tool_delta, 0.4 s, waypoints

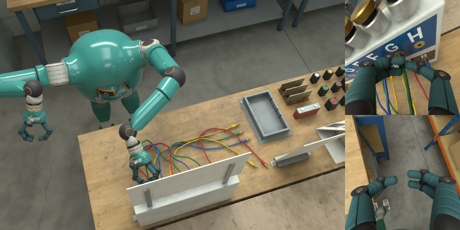R -571 1290 615, -13 82 -56, -98 -18 -4, 18, tips 0 -18 129, 12 17 131, -12 17 130. L -85 1322 435, 36 60 -72, -87 49 -4, 0, tips 0 13 130, 12 -3 127, -12 -6 123. Base. Camera 2390, 0 87 50, 100 0 0

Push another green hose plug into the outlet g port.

R502499503500500500501t500500500i500500500m500500500 L505493513501500500499t500494497i500497502m500498506
